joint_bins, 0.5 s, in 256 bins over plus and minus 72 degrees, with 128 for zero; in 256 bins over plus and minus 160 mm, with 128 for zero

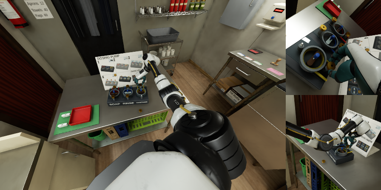R joints 41 35 61 64 -97 -74, 522 -424 112, 0 1 -100, 43 90 1, 17, tips 12 31 124, 24 64 125, 6 62 125, -10 43 56, -22 41 51. Torso joints 444. Base. Head -40 50. Camera 52 -57 682, 49 -41 -77, -64 -77 0

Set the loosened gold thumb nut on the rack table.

126 132 137 132 126 137 5 129 127 128 128 127 127 128 128 128 128 128 128 128 128 128 128 128 128 128 128 128
